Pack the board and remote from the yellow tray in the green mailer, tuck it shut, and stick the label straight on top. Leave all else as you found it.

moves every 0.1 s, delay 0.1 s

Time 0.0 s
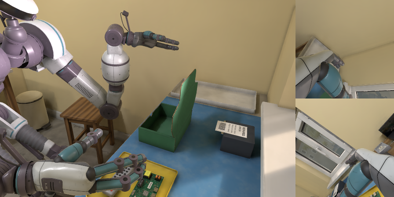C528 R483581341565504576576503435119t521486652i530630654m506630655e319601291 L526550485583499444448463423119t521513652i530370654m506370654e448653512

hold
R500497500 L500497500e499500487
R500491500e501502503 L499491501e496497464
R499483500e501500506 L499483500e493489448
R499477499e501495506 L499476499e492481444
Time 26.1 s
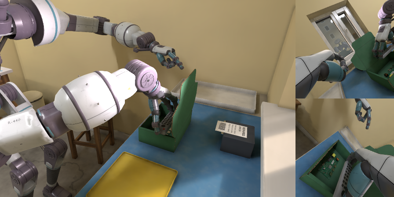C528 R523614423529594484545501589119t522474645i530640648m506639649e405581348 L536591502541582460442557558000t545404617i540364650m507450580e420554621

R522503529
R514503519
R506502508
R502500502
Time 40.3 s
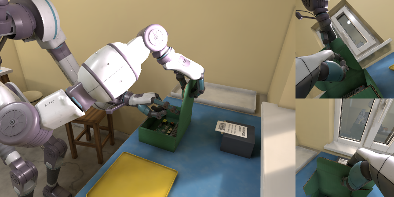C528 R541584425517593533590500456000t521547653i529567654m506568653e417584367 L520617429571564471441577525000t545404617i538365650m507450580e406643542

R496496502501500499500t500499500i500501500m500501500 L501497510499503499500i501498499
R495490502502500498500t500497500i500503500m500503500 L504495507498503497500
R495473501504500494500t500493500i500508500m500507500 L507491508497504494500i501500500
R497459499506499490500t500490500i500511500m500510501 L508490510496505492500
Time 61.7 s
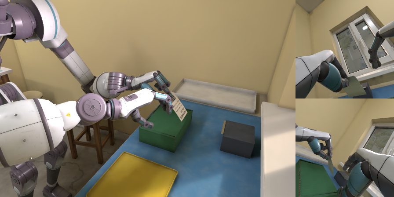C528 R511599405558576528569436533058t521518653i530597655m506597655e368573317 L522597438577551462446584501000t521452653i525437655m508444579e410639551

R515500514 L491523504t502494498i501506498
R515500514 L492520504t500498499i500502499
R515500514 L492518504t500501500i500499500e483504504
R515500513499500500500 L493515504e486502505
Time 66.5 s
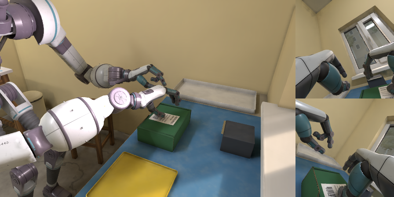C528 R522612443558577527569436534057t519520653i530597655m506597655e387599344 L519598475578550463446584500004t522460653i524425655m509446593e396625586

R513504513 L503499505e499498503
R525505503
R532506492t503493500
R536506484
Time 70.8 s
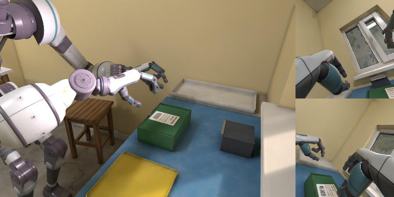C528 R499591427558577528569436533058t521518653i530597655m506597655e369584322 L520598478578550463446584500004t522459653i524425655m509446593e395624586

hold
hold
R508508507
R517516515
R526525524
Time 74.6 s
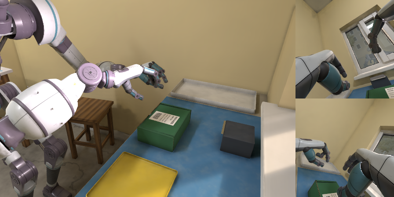C528 R501590441558577527569436533058t521518653i530597655m506597655e377592332 L520598478578550463446584500004t522459653i524425655m509446593e395624586

hold
hold
hold
hold
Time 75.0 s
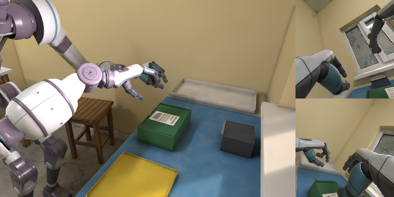C528 R501590441558577527569436533058t521518653i530597655m506597655e378592332 L520598478578550463446584500004t522459653i524425655m509446593e395624586

hold
hold
hold
hold
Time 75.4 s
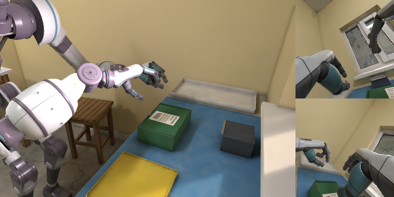C528 R501590441558577527569436533058t521518653i530597655m506597655e378592332 L520598478578550463446584500004t522459653i524425655m509446593e395624586

done
